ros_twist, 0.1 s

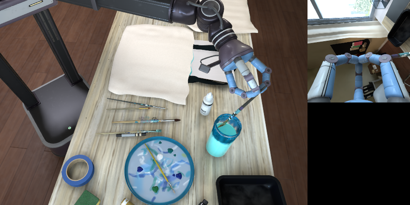R 1031 389 410, 93 -20 -30, -12 59 -79, 2, tips 0 -8 132, 7 3 133, -10 6 133. Camera 1132 -1 862, -45 32 -83, 61 79 -2

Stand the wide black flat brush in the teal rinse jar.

twist: {linear: {x: 0.000, y: 0.001, z: -0.099}, angular: {x: 0.00, y: 0.00, z: 0.00}}
gripper: {position: 0.000}
thumb: {thumb_x: 0.000, thumb_y: 0.000, thumb_z: 0.000}
index: {index_x: 0.000, index_y: 0.000, index_z: 0.000}
middle: {middle_x: 0.000, middle_y: 0.000, middle_z: 0.000}
